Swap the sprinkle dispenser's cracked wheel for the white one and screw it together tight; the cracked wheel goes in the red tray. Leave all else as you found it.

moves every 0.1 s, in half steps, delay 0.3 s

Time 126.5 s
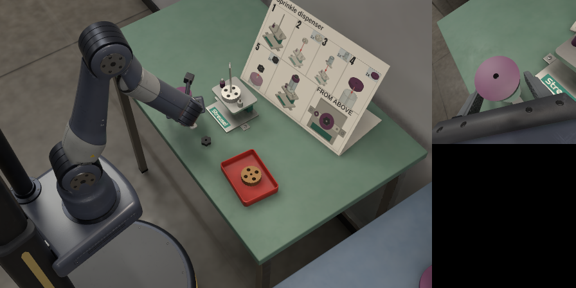C553 R458826531487571570598500518078e430710473

R500500500500500500460
R501498498500502500460
R501498498500500500460
R500498500500500500490
R500496500502500501490
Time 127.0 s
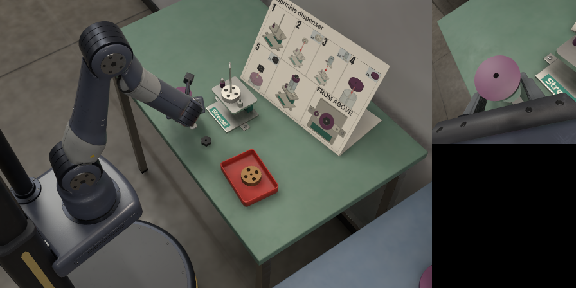C553 R458826531487571569598500519058e430710473

R500474500503500499490
R503450499
R512426499
R522408501
R528402502
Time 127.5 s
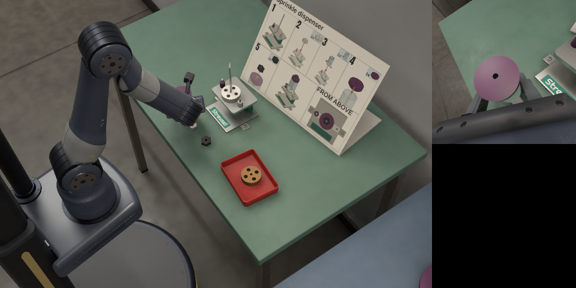C553 R459824531487570570598500518056e428710472

R532404502
R534406503
R534406503
R537406502
R539410503502500501500
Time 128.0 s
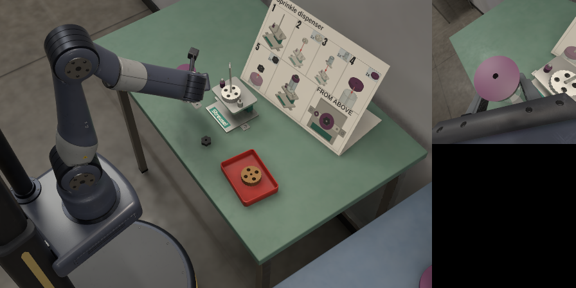C553 R465797531488571570598500518056e411704463

R545412503
R551416504
R558436503
R565456504
R567482503
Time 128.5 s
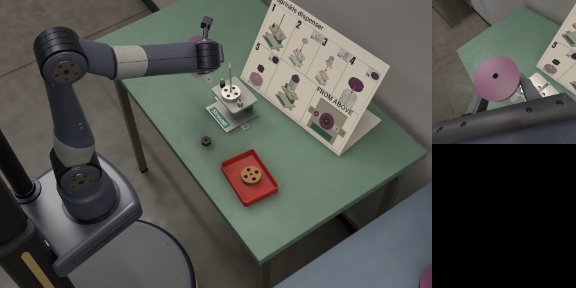C553 R475774532487571570598500518056e409703462

R563506503
R541520502
R518526500
R503516499
hold
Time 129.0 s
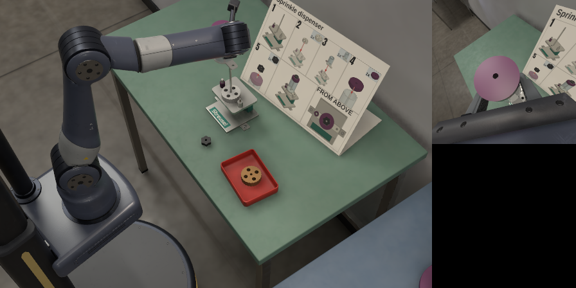C553 R492765533487571570598500518056e422706465

hold
R499506497
R499514497
R499516497
R499514497
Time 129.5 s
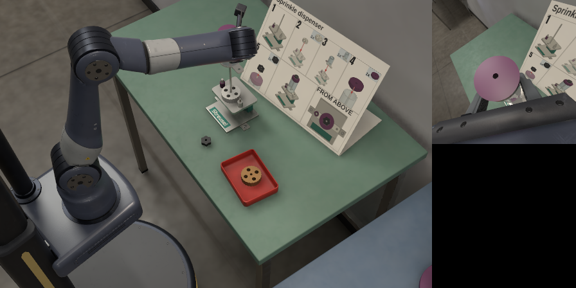C553 R494769533487571570598500518056e425707466

R498510499
hold
hold
hold
R498522499
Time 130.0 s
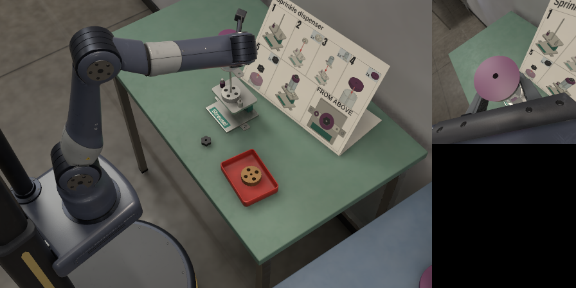C553 R494773533487571570598500518056e425708466

R498548499
R500566500
R500576500
R499562497
R499548497
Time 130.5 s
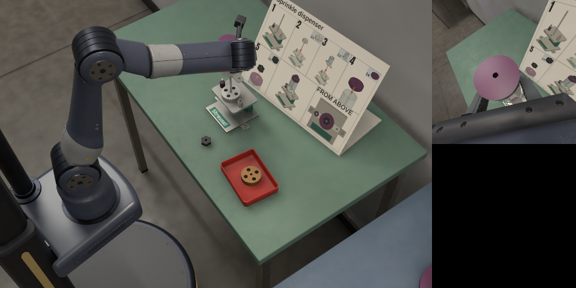C553 R494780533487570570598500518056e427708467

R499536497
R499530497
R498526499
R498524499
R498514499
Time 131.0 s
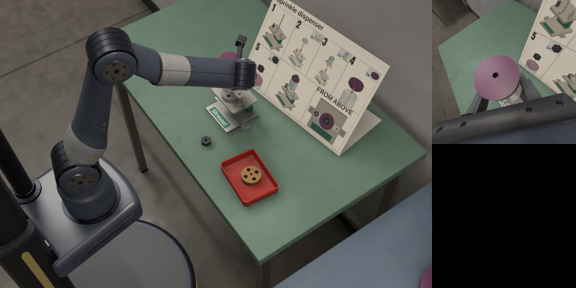C553 R495795533487570570598500518056e433711469

hold
hold
R499504497
R499510497
R498512499
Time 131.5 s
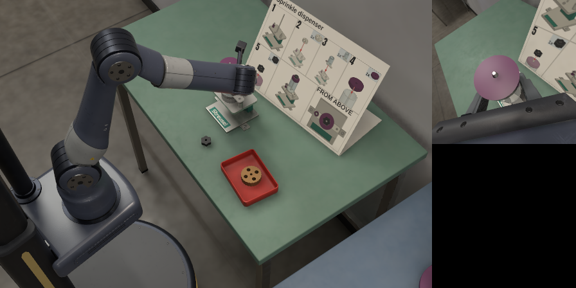C553 R495799533487570570598500518056e435712470

R498510499
R498506499
hold
hold
R498502499500500500522
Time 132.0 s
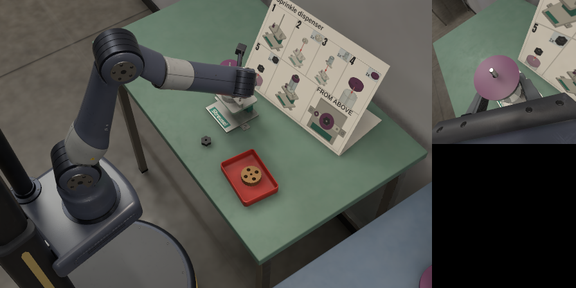C553 R495801533487570570598500518056e436713470

R498500499
hold
R500496496
R503484479
R505470460
R507456442498494499500
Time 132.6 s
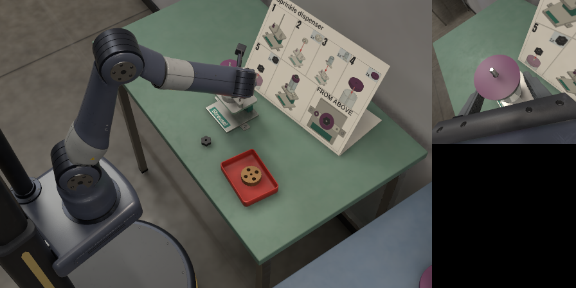C553 R494801533487570570598500518078e436713470

R504448431494484499500
R491464434486462496500
R480480440477440492500
R474494446474428485500
R473500450474422481500
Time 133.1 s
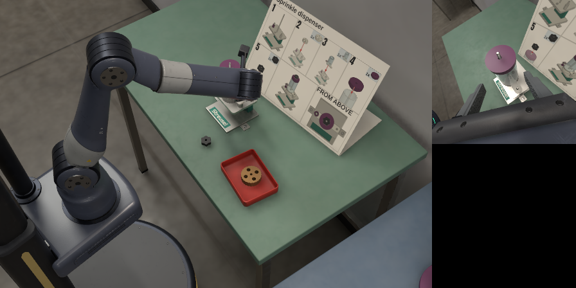C553 R495792519482573566596499527078e433711465

R474504452477420478500
R476506453481418475500
R476510458484420473500
R476516462488420470500
R476528471493420468500
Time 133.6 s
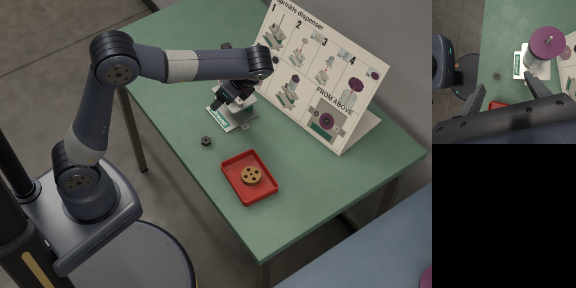C553 R489791504463589527557499582078e435712467

R473542483497420468500
R471562502501428470500
R467578518506438474500
R469584523508450479500
R474580523508460484500
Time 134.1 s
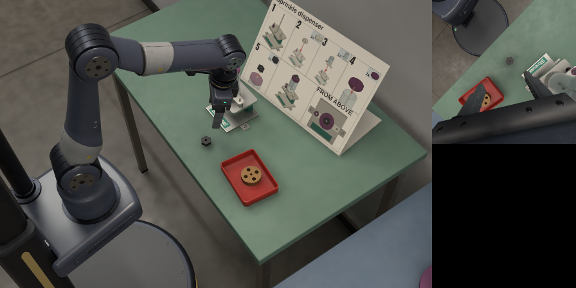C553 R482802498486599497478500597078e421707468

R482562516504474491500
R489542508503488495500
R496520503501496498500
hold
hold
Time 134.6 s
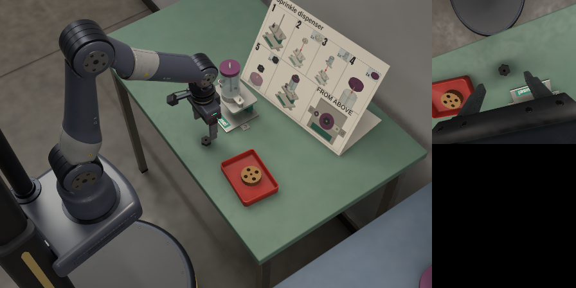C553 R476820503499600499448500585078e420707471

hold
R499518497503500499470
R499540497
R499552497
R499556497
R500546496
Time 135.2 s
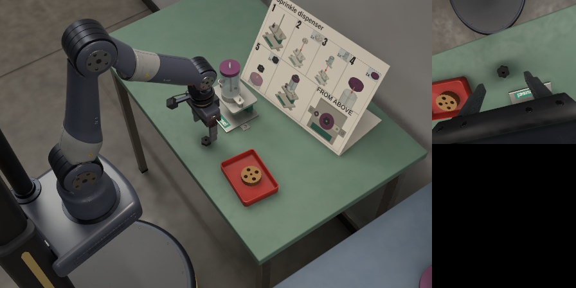C553 R476823503500600500447500585076e422708472

R499532497
R498516499
hold
hold
hold
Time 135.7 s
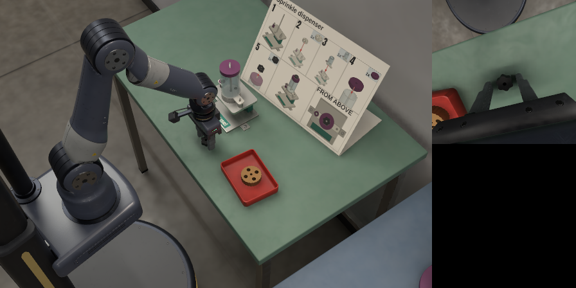C553 R476836502500600500447500585048e430712476

R501498498500502500460
R501498498500502500460
R498498499500500500460
R498500499500500500465
hold
hold
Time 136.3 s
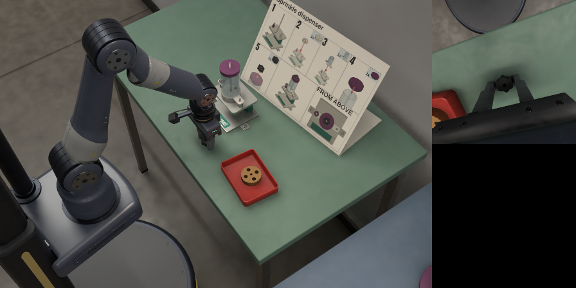C553 R476837502500600500447500585035e431712477

R500486500500498500500
R502462501500494500500
R506432507501480498500
R511410514500456500500
R515402520500438500500
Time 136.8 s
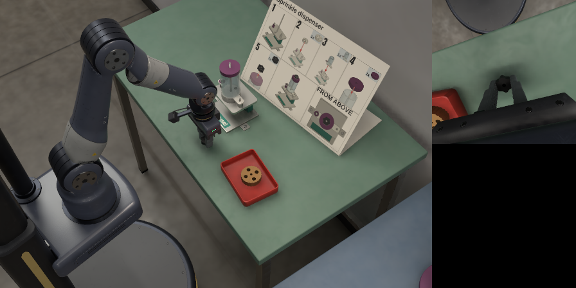C553 R476834502500600500446500584026e430711476

R516400523500426500500
R519398526500420500500
R519402526500420500500
R520400527502416501500
R522402528502410501500
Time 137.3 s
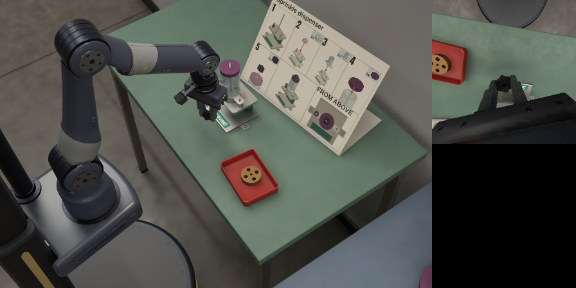C553 R479809507501600500411501546026e418706470

R521414530500406500500
R523426531500404500500
R523444531500404500500
R523460531500404500500
R521474530501404498500
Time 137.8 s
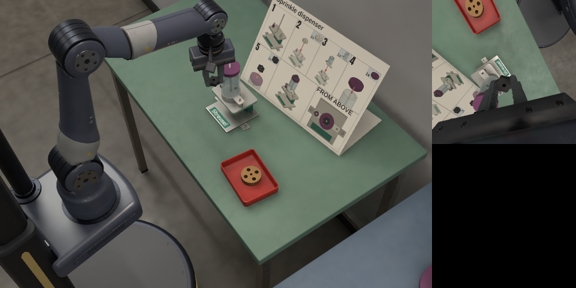C553 R484783515500600500407500464026e416705470

R521488530503404499500
R521496530502406501500
R520500527500412500500
R517504526501418498500
R516508523503428499500
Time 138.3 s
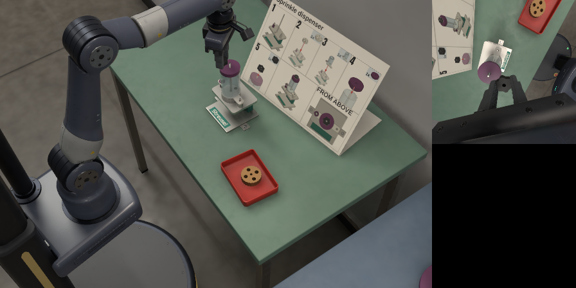C553 R491775524500600500472500404026e422708475

R512514517502446501500
R507524508500464500500
R503522504501482498500
hold
hold
